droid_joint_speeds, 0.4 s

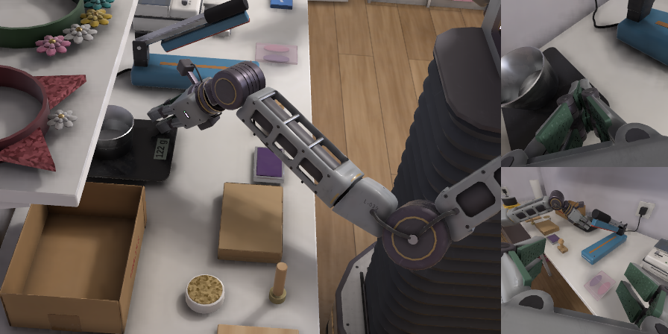R joints -25 30 45 138 -81 77 -23, 410 -335 221, 60 70 -38, 65 -71 -28, 112. L joints 40 15 -42 85 -154 61 15, 743 15 47, 66 -32 -68, -45 -90 0, 0. Torso joints 339. Camera 581 1062 963, -2 -71 -70, -100 -4 6

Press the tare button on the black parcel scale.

[0.00, 0.00, 0.00, 0.00, 0.00, 0.00, 0.00, 0.00, 0.03, 0.01, 0.01, 0.05, 0.02, 0.07, 0.01, 1.00, 0.000]
